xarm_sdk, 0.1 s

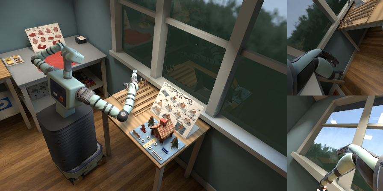R 582 -241 219, 53 67 -52, 59 15 79, 81, tips 13 -10 103, 18 89 104, 3 90 105. L 336 329 220, 0 0 -100, -88 48 0, 22, tips 12 -22 105, 18 -57 105, 4 -57 105. Base. Camera -579 -1328 1297, 60 49 -64, 66 -75 5
right.set_servo_cartesian([582.3, -240.9, 218.5, 123.3, -18.4, 130.0])
right.set_gripper_position(850)
right.move_thumb(12.7, -10.4, 103.3)
right.move_index(17.8, 89.0, 104.3)
right.move_middle(3.4, 89.7, 105.3)
left.set_servo_cartesian([336.5, 329.2, 220.1, 179.8, 0.1, -118.5])
left.set_gripper_position(229)
left.move_thumb(12.5, -22.3, 104.5)
left.move_index(17.6, -56.6, 105.2)
left.move_middle(3.5, -56.6, 105.2)
base.move(0.0, 0.0, 0.0)

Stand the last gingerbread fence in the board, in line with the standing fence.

right.set_servo_cartesian([597.5, -225.9, 191.0, 136.8, 4.7, 134.8])
right.move_thumb(12.6, -10.3, 103.3)
right.move_middle(3.4, 89.6, 105.3)
left.set_servo_cartesian([336.5, 329.1, 219.8, 179.8, 0.0, -118.6])
left.set_gripper_position(228)
left.move_thumb(12.7, -22.4, 104.2)
left.move_index(17.6, -57.3, 105.4)
left.move_middle(3.5, -56.9, 104.8)
base.move(0.0, 0.1, 0.0)
